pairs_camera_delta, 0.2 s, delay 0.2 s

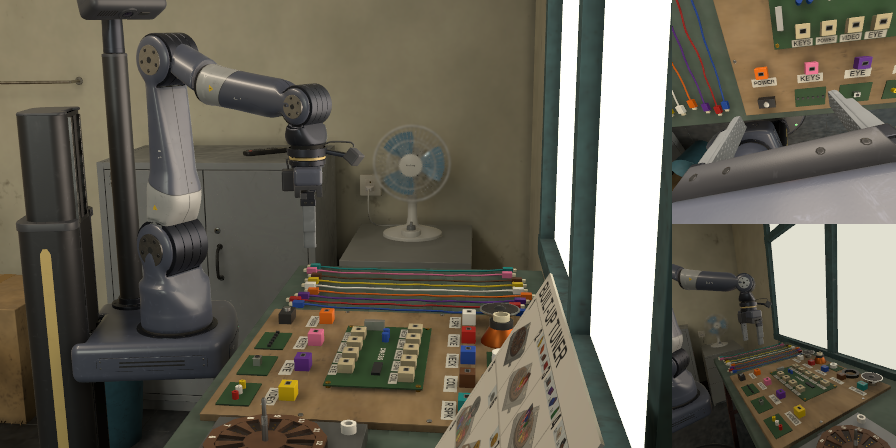R -47 15 1527, 2 98 22, 4 22 -98, 110. Base. Camera 1317, -2 -98 -22

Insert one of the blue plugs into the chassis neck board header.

position x=+3 y=+4 z=+19 rotation rx=+0.3 ry=-0.1 rz=+1.5 grip=-38
